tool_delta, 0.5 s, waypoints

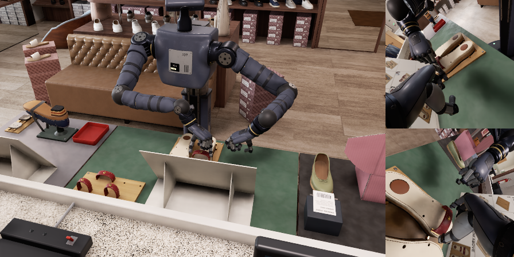R 30 898 1183, -8 97 -23, 96 1 -29, 57, tips 13 -5 124, 13 89 128, 6 45 63, -10 43 56, -22 42 51. L 191 889 1169, 0 100 0, 96 0 -27, 27, tips 17 -18 106, 16 -77 107, 6 -43 74, -10 -40 66, -21 -39 59. Camera 988, -1 55 84, 100 1 0

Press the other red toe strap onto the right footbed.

R448414483500500500504t502498500i501509498m500499509r500497508l501497506 L500500500500500500501t500500500i500500500m500500500r500500500l500500500
